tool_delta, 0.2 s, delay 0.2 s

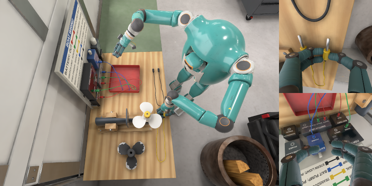R -175 786 627, -66 68 -31, 9 -34 -94, 26, tips 0 -22 129, 12 21 130, -12 21 131. L 162 1061 287, -11 96 -25, 99 11 -5, 9, tips 0 15 128, 12 -11 129, -12 -12 130. Base. Camera 1063, -1 92 40, 100 1 0

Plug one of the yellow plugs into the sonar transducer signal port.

R500500500500500500501t500500500i500500500m500500500 L492496465500500500491t500479486i500519489m500519489 B500500500
